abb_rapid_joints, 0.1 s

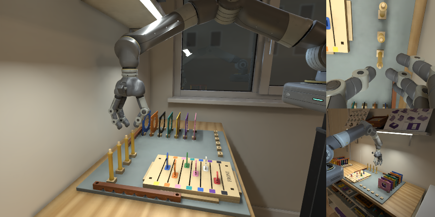R joints 20 58 26 66 -46 72 2, 754 -68 160, 0 0 -100, 97 -24 0, 17, tips 0 -21 176, 30 37 178, 0 19 178, -30 37 178. Torso joints 834. Base. Camera 652 612 361, -3 -98 -21, -100 3 1
MoveAbsJ [19.7,58.3,26.5,65.8,-45.8,72.4,1.6], vmax, fine, tool0;
g_MoveTo 16.6;
Set_thumb [0.0,-20.8,175.6];
Set_index [30.3,36.6,178.4];
Set_middle [0.0,19.1,177.6];
Set_ring [-30.3,36.6,178.4];
Set_torso [834.2];
Set_base [0.0,0.0,0.0];

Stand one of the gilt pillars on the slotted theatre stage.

MoveAbsJ [19.7,58.4,26.4,66.0,-45.8,71.8,2.0], vmax, fine, tool0;
g_MoveTo 16.3;
Set_thumb [0.0,-20.9,175.7];
Set_index [30.3,36.7,178.4];
Set_middle [0.0,19.0,177.6];
Set_ring [-30.3,36.7,178.4];
Set_base [0.1,0.0,0.0];
